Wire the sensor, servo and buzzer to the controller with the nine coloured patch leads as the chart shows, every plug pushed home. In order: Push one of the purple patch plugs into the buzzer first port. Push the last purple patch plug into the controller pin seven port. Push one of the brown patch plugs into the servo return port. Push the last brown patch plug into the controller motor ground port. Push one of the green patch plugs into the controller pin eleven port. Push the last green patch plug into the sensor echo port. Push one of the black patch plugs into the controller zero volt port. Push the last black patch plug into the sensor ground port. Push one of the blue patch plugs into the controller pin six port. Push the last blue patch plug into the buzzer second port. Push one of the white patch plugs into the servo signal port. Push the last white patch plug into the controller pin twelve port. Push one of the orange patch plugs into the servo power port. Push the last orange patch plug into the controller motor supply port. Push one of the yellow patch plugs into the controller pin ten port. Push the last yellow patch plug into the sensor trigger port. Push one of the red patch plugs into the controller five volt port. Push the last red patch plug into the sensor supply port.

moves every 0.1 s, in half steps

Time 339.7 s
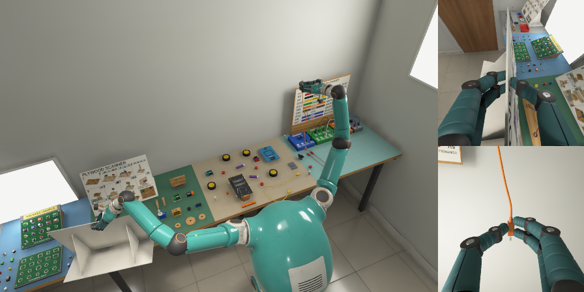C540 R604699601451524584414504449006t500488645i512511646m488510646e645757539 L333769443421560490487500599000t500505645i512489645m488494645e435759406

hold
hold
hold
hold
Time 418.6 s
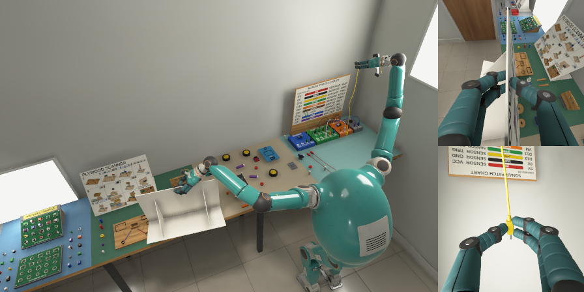C540 R696699648453542578414500448005t500487644i512509646m488510646e731748584 L425769487421560489486500599000t500505645i512489645m488494645e527760452

R503580503
R503600500t500530483i500474485
R506614495
R513620488499498501500e603576450
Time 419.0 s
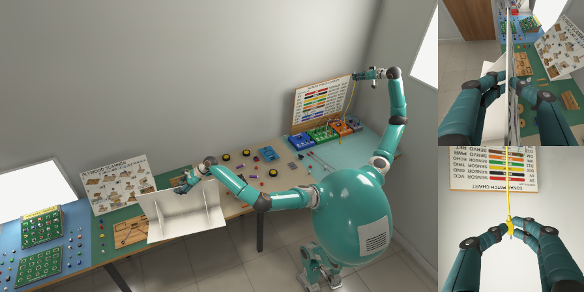C540 R696718648454541578414500449005t500487644i512509646m488510646e747766584 L425769488421561489486500599000t500505645i512489645m488494645e527760452

R521606478497496500500e603548417
R528588469497492500500
R533580462496490498500
R542588454487484495500e560470349
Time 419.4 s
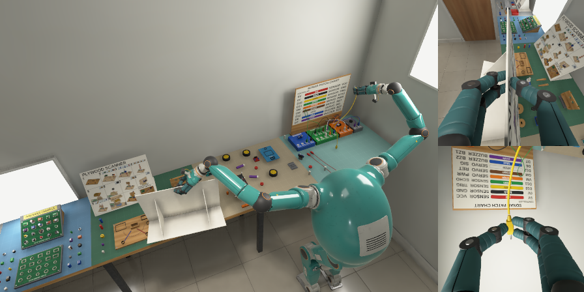C540 R702742642451543576416500446005t500487644i512509646m488510646e767770560 L425769488421560489486500599000t500505645i512489645m488494645e527760452

R551594446481480491500
R556596446474478486500
R554600449466478480500
R542604454459482472500
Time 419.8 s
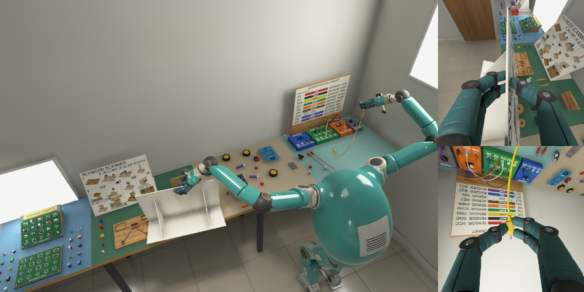C540 R711761631446558561424498435005t500487644i512509646m488510646e773767539 L425769487421560489486500599000t500505645i512489645m488494645e527760452

R523608463456488467500
R494612476454500461500
R469616490451512458500
R450614510452522459500
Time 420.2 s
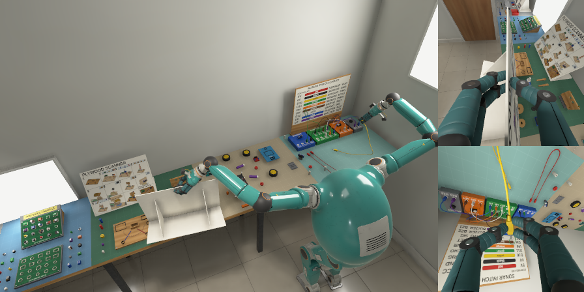C540 R712789623466589531424494435005t500487644i512509646m488510646e770767548 L425769487421560489486500599000t500505645i512489645m488494645e527760452

R442610525458528463500
R439606537463530468500e433578658
R437602544469532474500e423572632
R437602546474528480500e421562604
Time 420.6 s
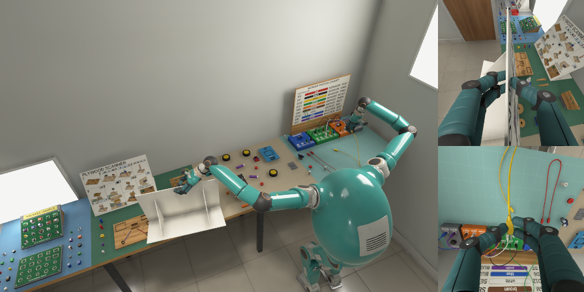C540 R700812630493599508411497455005t500487644i512509646m488510646e757782581 L425769488421560489486500599000t500505645i512489645m488494645e527759452

R442604550482524486500
R451606550490516492500
R461608549497508497500
R475614544500504500500
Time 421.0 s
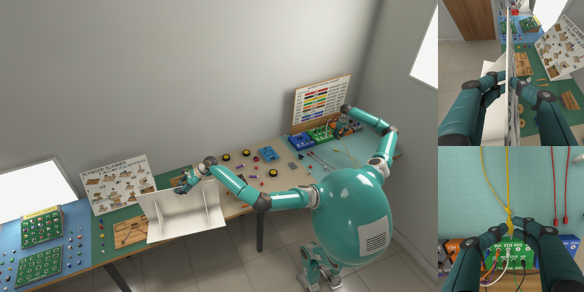C540 R690832639500600499406500466005t500487644i512509646m488510646e744794594 L425769488421560489486500599000t500505645i512489645m488494645e527760452

R485614538
R493604522
R498588510e500528500
R500564503
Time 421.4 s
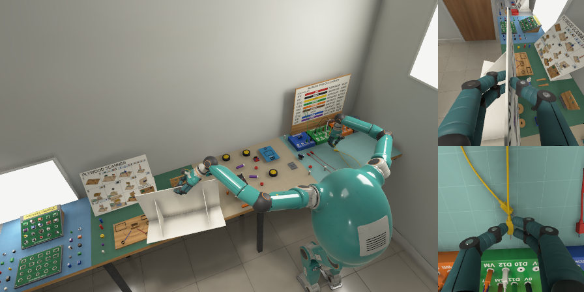C540 R687858646500600499406500467005t500487644i512509646m488510646e742804596 L425769488421560489486500599000t500505645i512489645m488494645e527760452

R501540501
R501520499
hold
hold
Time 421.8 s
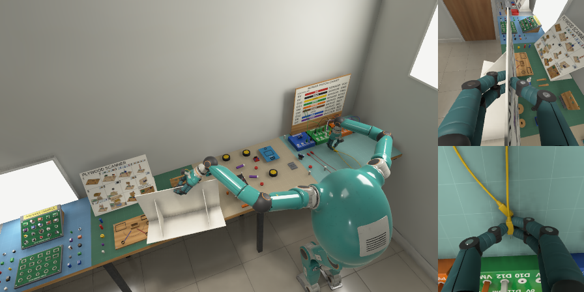C540 R687862646500600500406500467005t500487644i512509646m488510646e742805596 L425769487421560489486500599000t500505645i512489645m488494645e527760452

R493494495499492499500
R482484492499484499500
R468486489500478500500
R464496487501474501500
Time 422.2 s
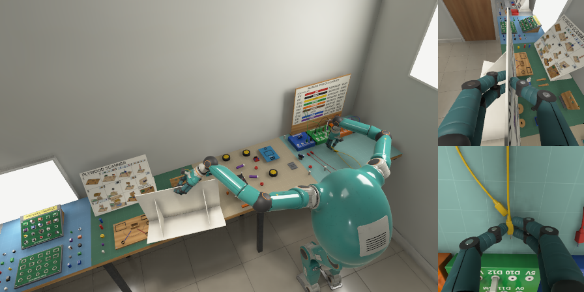C540 R683861644501600499409500458005t500487645i512509646m488510646e740805597 L425769488421560489486500599000t500505645i512489645m488494645e527760452

R472512490501478501500
R483520494500488500500
R492516497499494501500
hold
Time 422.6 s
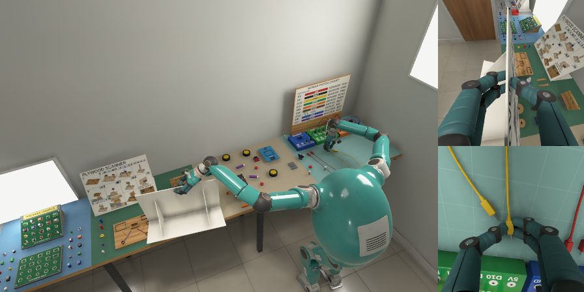C540 R679864643500600499415500448005t500487645i512509646m488510646e738807598 L425769488421560489486500599000t500505645i512489645m488494645e527760452

R500500500500500500500
hold
Rt500523488i500480490m500481491
Rt500508497i500493497m500493497
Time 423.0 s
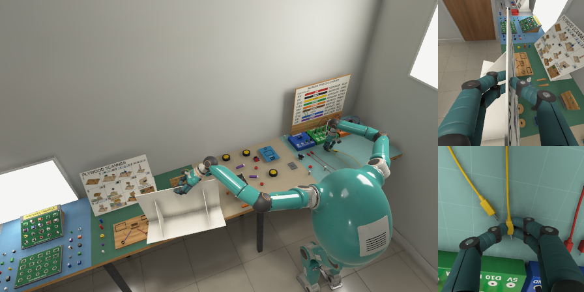C540 R679864643500600499415500448006t500487645i512509646m488510646e738807598 L425769487421560489486500599000t500505645i512489645m488494645e527760452

Rt500499500i500501500m500501500
Rt500498500i500502500m500502500
Rt500497500i500503500m500503500
Rt500497500i500504500m500504500
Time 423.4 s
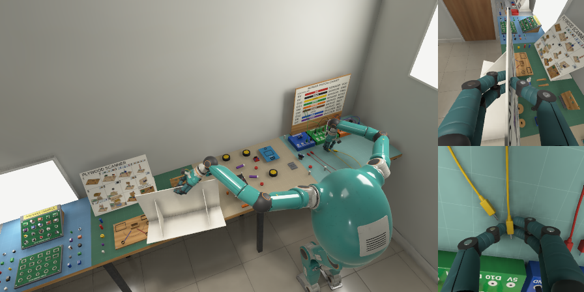C540 R679864643500600499415500448011t500484645i512512646m488512646e738807598 L425769487421560489486500599000t500505645i512489645m488494645e527760452

Rt500492500i500509500m500508500
Rt500495500
Rm500506500
hold
